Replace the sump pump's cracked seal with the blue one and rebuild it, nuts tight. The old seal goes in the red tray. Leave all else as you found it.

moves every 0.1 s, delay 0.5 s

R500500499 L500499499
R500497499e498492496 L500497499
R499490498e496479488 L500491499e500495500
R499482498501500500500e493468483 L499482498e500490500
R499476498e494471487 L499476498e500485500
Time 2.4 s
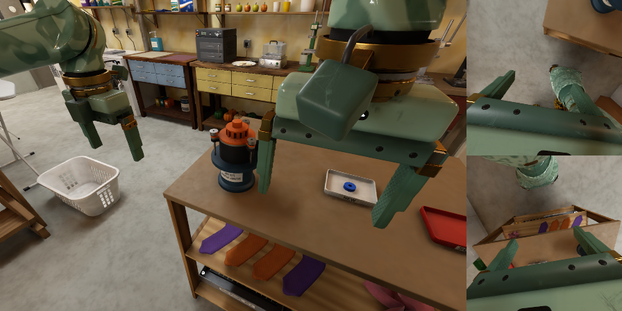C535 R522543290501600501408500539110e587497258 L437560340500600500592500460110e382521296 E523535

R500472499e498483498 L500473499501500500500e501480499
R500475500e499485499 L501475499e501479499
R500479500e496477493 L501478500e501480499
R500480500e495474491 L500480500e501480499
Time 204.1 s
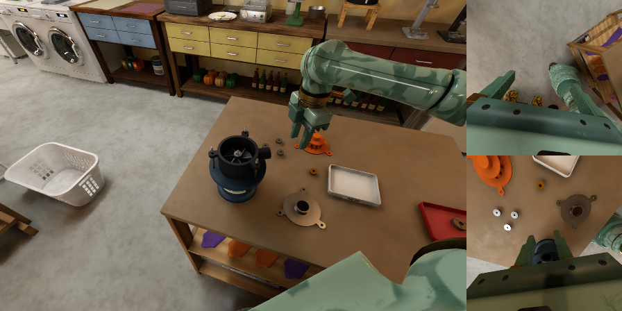C548 R548601354500600500533500406036e606546313 L372556274501600500592500538110e366520205 E477548

R512531502500485500500
R505519501500491500500
R501508500501496500500
hold
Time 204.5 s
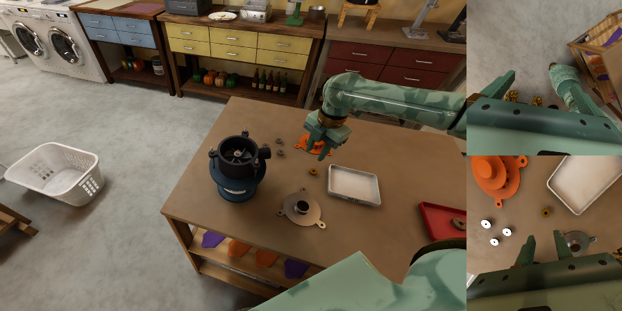C548 R565619356501600500560500420036e613549305 L372556274500600500592500538110e366520205 E477548

R500500499
hold
hold
R500503500
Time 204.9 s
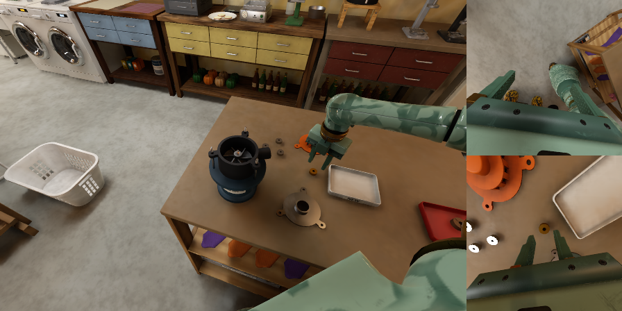C548 R569631357501600500574499433036e613552304 L372556274500600499592500538110e366520205 E477548

R500508500
R500514500
R500518500
R500518500
R500515500
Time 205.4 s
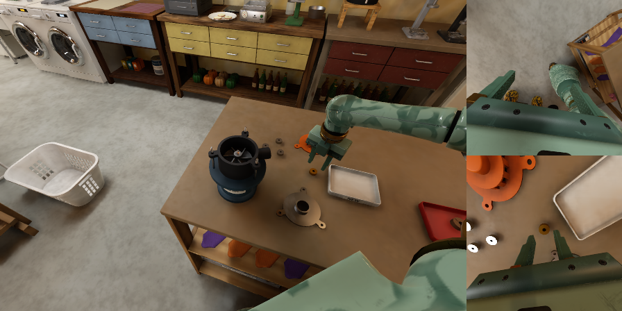C548 R569631357501600501574500433036e613553304 L372556274500600499592500538110e366520205 E477548

R500510500
R500506500
R501502500500500499500
hold
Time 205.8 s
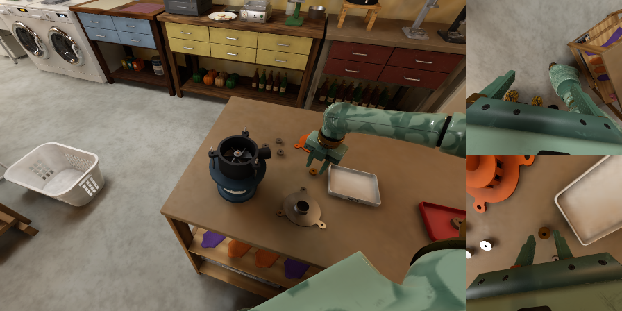C548 R569638357501600500575500433036e612555305 L372556274500600499592500538110e366520205 E477548

R500499500500500500500
R500499500500500500464
hold
hold
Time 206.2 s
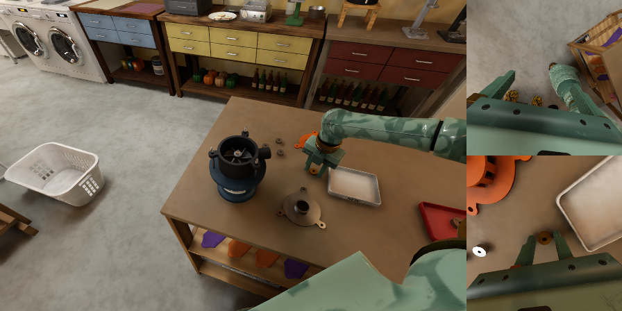C548 R569642357501600501574500433036e611557305 L372556274500600499592500538110e366520205 E477548

hold
hold
hold
R500496499
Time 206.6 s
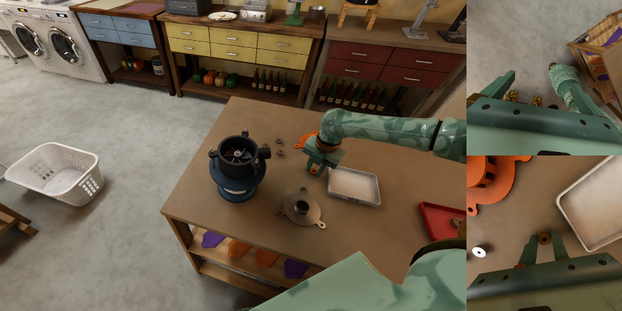C548 R569641358502600500574499433025e611557305 L372556274500600499592500538110e366520205 E477548

R499491499500499500500
R498478499500494500500
R497466499500487500500
R491454498499477500500
R485447496499469500500
R476445495499464500500
R469448493499462500500
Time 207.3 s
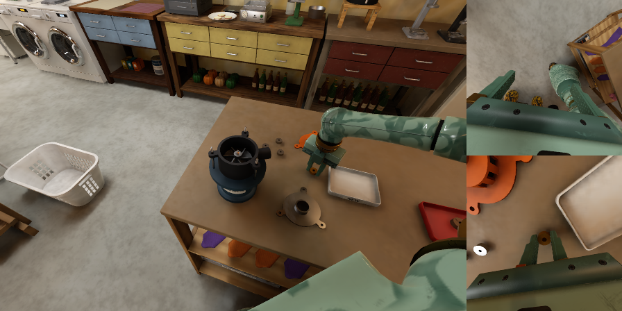C548 R569640357502600501575499434025e611557305 L372556274500600499592500538110e366520205 E477548

R461452492499462500500e486492517
R456457491499462500500
R451462491500461500500
R449467490500461500500
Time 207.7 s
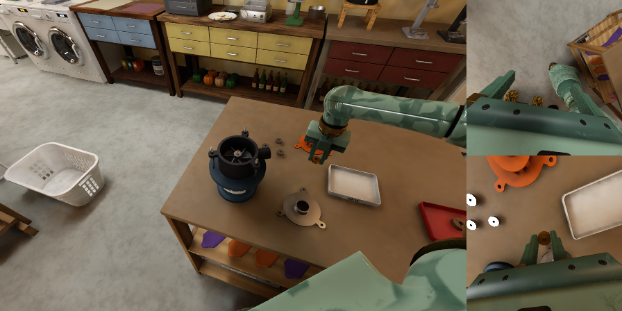C548 R566625357502600501589499454025e613551305 L372556274500600499592500538110e366520205 E477548

R446471490499460500500
R444475490499459500500
R443481490500456500500
R445486490500453500500
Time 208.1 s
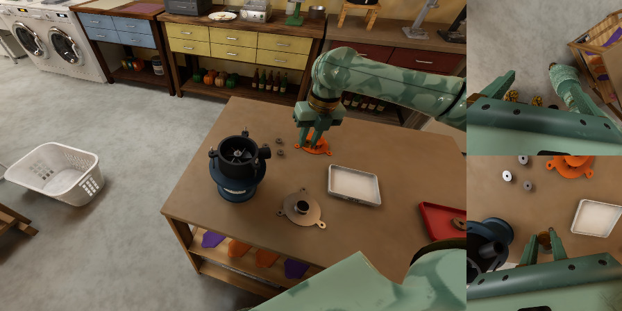C548 R550601354501600500599499514025e608547311 L372556274500600499592500538110e366520205 E477548

R452494490500450500500
R461501492500451501500
R474509495500459501500
R485514497500470501500
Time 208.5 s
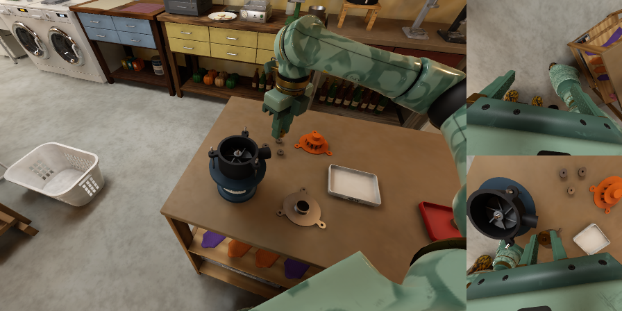C548 R527588350501600500574499567025e592546323 L372556274500600499592500538110e366520205 E477548

R494513499500482500500
R499509499500493500500
R500504500
hold
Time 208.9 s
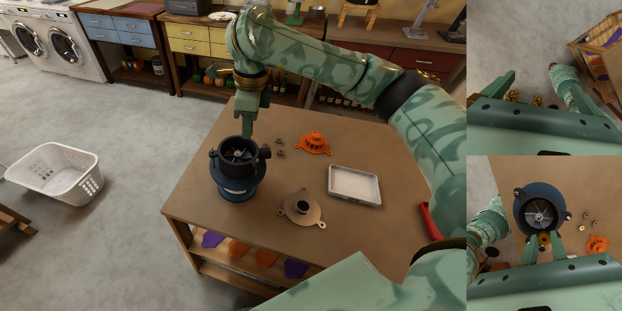C548 R506585346502600501511499599025e574549330 L372556274500600499592500538110e367520205 E477548

hold
R500503499500498500500
R500506499500496500500
R500511499500495500500
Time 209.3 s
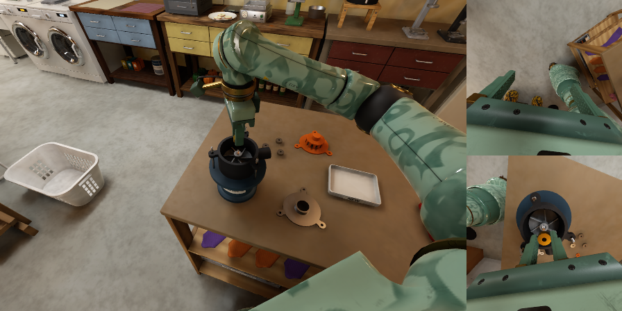C548 R502590346501600501481500598025e569556329 L372556274500600499592500538110e366520205 E477548

R501515499500495500500
R501515500500496500500e499518494
R500512500e498514495
R500508500
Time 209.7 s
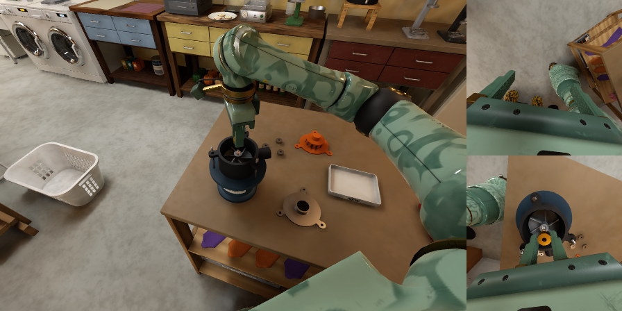C548 R502592346501600501479500598025e569557329 L372556274500600499592500538110e366520205 E477548

R500505499
hold
hold
R500503499
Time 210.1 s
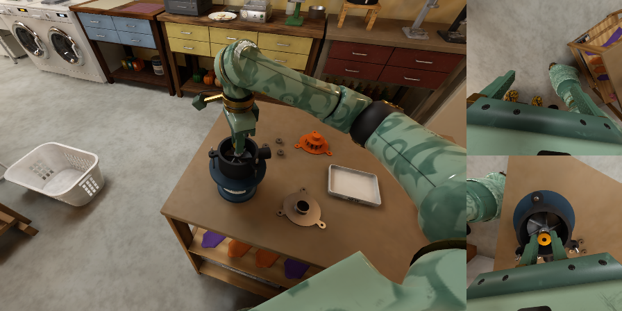C548 R502598346501600500473500596025e569562327 L372556274500600499592500538110e366520205 E477548

hold
R500502500
hold
R499502500
R499502498
R500502498
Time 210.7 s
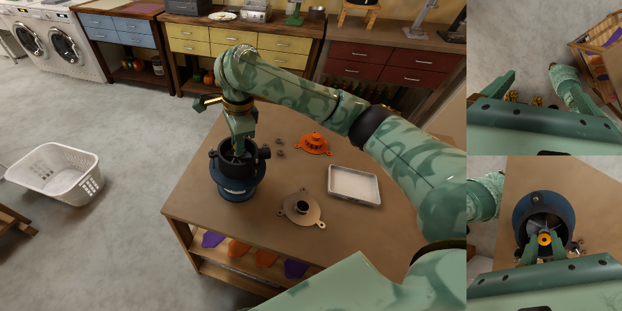C548 R502599346501600501473500596025e569564327 L372556274500600500592500538110e366520205 E477548

R502502498
R502502499
R502501501
R500499502
R499500500
hold
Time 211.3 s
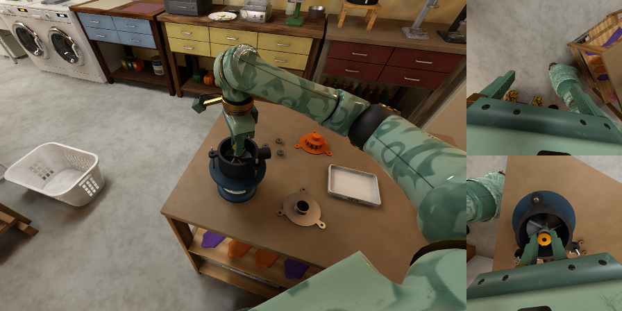C548 R502599346501600501473499596025e569564327 L372556274500600499592500538110e366520205 E477548

R500501500
R500501500
hold
hold
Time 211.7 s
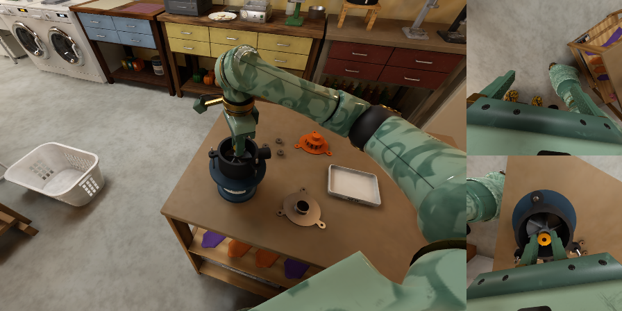C548 R502599346501600500473500596025e569564327 L372556274500600500592500538110e366520205 E477548

R500503500
R500505500500503500500
R500505500500519500500
R500503500501538500500
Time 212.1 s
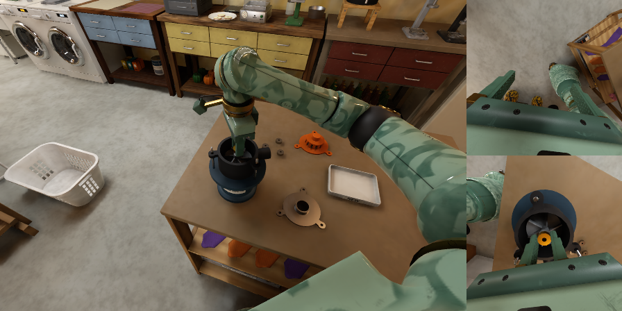C548 R502600346501600500473500596025e569565327 L372556274500600500592500538110e366520205 E477548

R500503500501551500500
R500503500500558500500e505489503
R500503500500561500500
R500503500500562500500
R500502500500562500500
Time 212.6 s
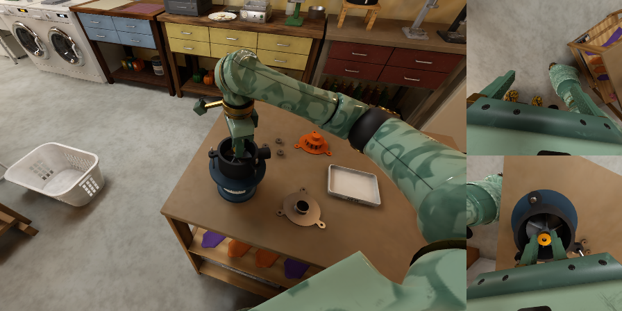C548 R502601346501600500484500599025e569565327 L372556274500600500592500538110e366520206 E477548

R500502499500562500500
R500502499500561500500e502489502
R500502499500561500500
R500502499500562500500
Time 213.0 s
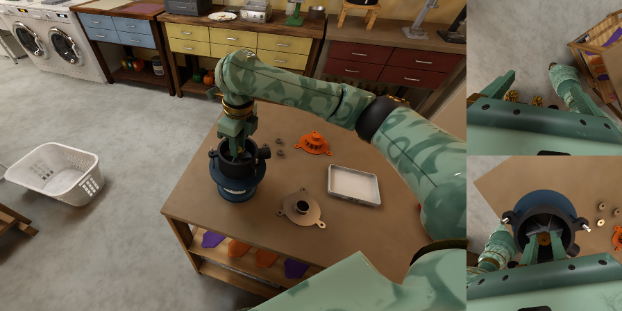C548 R502601346501600501560499580025e571559328 L372556274500600500592500538110e366520205 E477548

R499502499500562500500
R499502499500562500500
R499502499500561500500
R499502499500561500500
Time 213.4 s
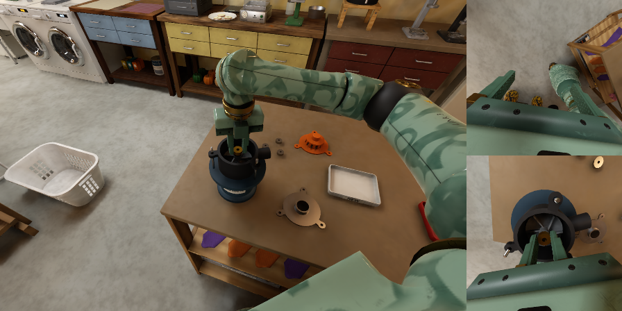C548 R502601346501600501600499503025e572553329 L372556274500600500592500538110e366520205 E477548

R499502499500562500500e499492501
R499502500500562500500
R498502500500561500500
R498502500500561500500
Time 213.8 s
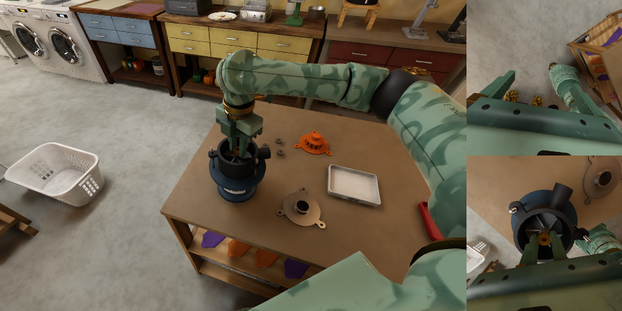C548 R502601346501600501564500424025e573547330 L372556274500600500592500538110e366520205 E477548

R498502500500562500500
R499502500500562500500
R499502500501560500500
R499502501501555500500
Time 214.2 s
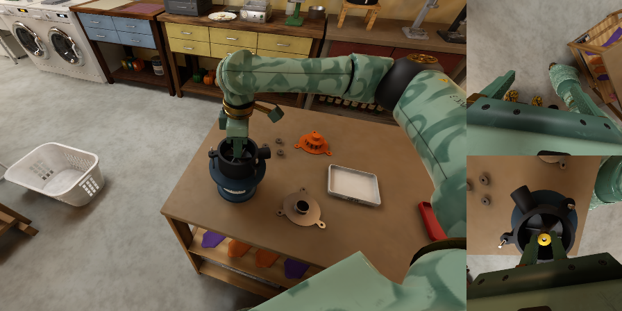C548 R503601346501600500481501402025e573542331 L372556274500600500592500538110e366520206 E477548

R499502501500547500500
R499502501500528500500
R499501501500511500500
hold
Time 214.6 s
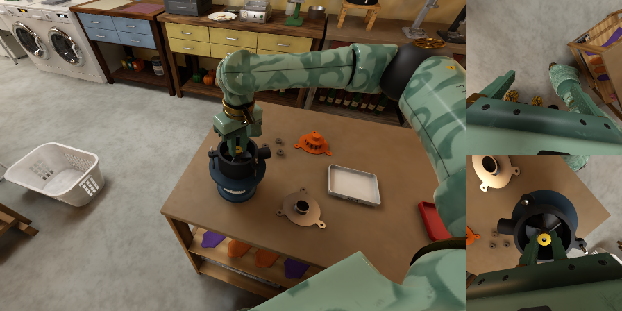C548 R502601346501600500411501454025e572537331 L372556274500600500592500538110e366520206 E477548

hold
R499502501500500500510
hold
hold
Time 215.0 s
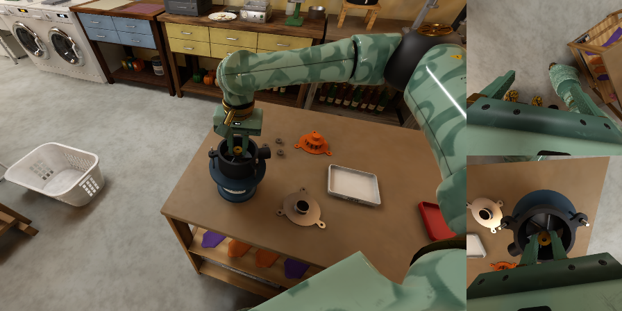C548 R502601346501600500401501516025e572533331 L372556274500600500592500538110e366520206 E477548

hold
R501499499500497500500
R501499499500481500500
R500499499500463501500
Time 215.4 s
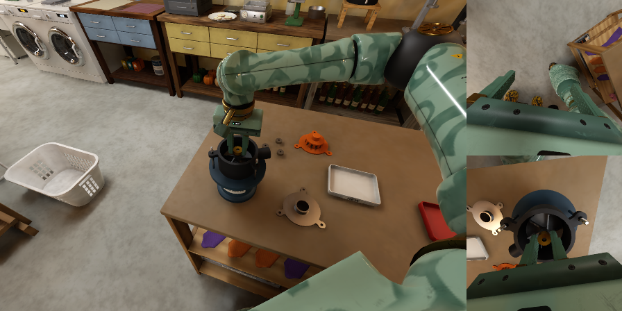C548 R502601346501600500402501518026e572532331 L372556274500600500592500538110e366520206 E477548

R500500500500450501500
R501500500500443500500
R501500499500440500500
R500499499500439500500
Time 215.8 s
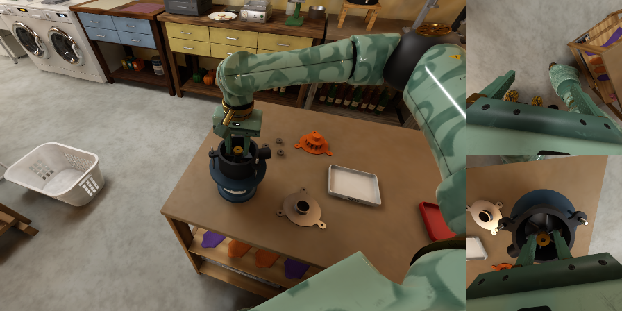C548 R502602346501600500401501516035e572533331 L372556274500600500592500538110e366520205 E477548

R500500500500439500500
R500500500500439500500
R500500499500439500500
R500500499500439500500
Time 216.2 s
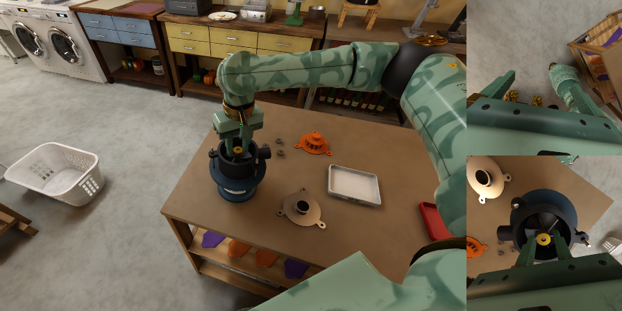C548 R502602346501600500413501451035e573537331 L372556274500600499592500538110e366520205 E477548

R501500500500439500500
R501500500500439500500
R500500500500439500500
R500500499500439500500
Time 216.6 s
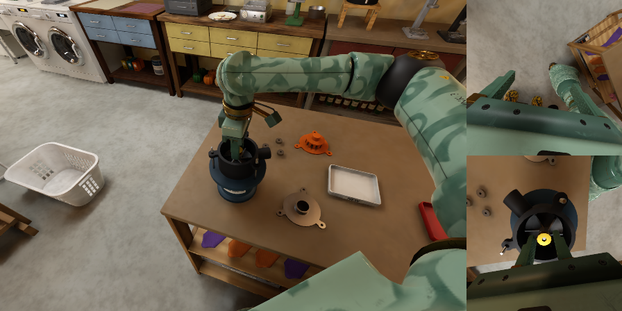C548 R502602346501600500484500401035e573542331 L372556274500600499592500538110e366520205 E477548

R500499499500439500500
R500499500500439501500e499517497
R501500500500439500500
R501501500500440500500
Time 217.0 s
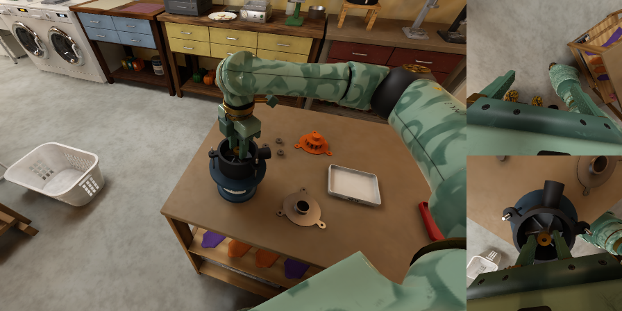C548 R503602346501600500567499426035e573547330 L372556274500600499592500538110e366520205 E477548

R500500499500439500500
R500500499500439500500
R500499499500439500500
R500500500500440500500e495516495
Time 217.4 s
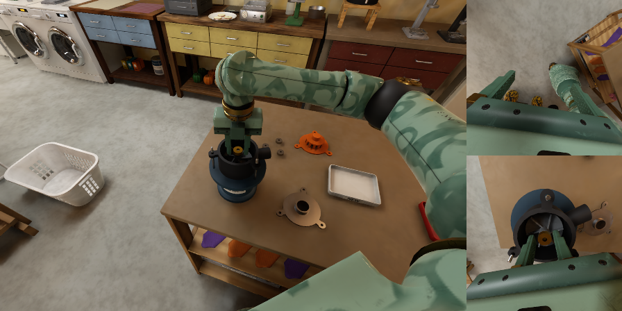C548 R502601346501600500600499507035e572553329 L372556274500600499592500538110e366520205 E477548

R501500500500445500500
R501500499500454500477
R500500499500473500500
hold
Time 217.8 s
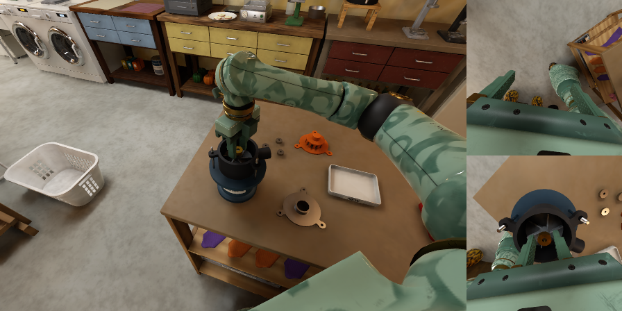C548 R502602345501600501557499582035e571559328 L372556274500600500592500538110e366520205 E477548

R500500499500499500500
R500500499500503500500
R500500499500519500500
R500500499500537500500
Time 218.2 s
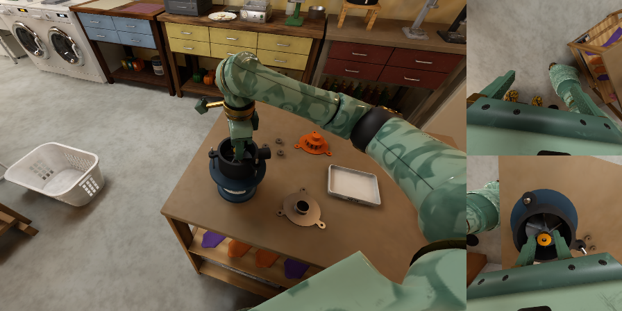C548 R503602346501600501481499598026e570565326 L372556274500600499592500538110e366520205 E477548

R500500499500550500500e503489504
R500500499500557500500
R500500499500561500500
R500500500500561500500
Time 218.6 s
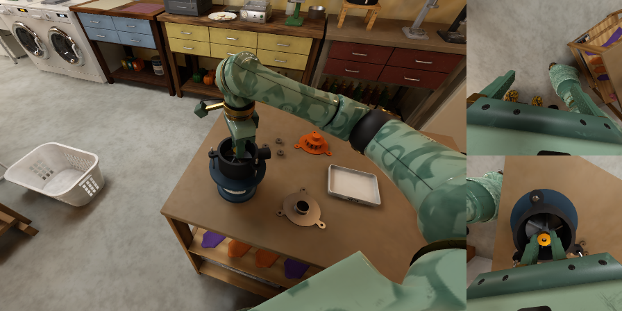C548 R502602346501600501474499597023e569566326 L372556274500600499592500538110e366520205 E477548

R500499500500561500500
R500499500500561500500e503489502
R500499500500561500500
R500499500500561500500
